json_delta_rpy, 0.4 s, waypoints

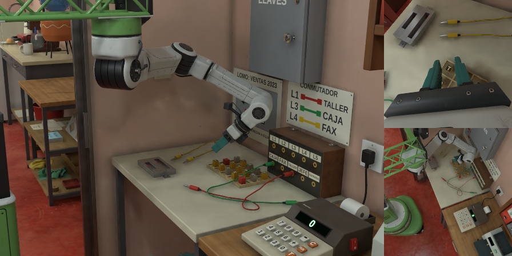R 769 98 85, -34 61 -71, 86 52 4, 30. Base. Camera -307 -1335 664, 54 80 -27, 83 -56 0

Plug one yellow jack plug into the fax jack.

{"arm": {"position": {"x": -3.6, "y": 44.9, "z": -5.5}, "rotation": {"roll": -1.4, "pitch": -0.7, "yaw": 26.1}}, "base": {"forward": 0.2, "left": 0.0, "turn_left": 0.0}}
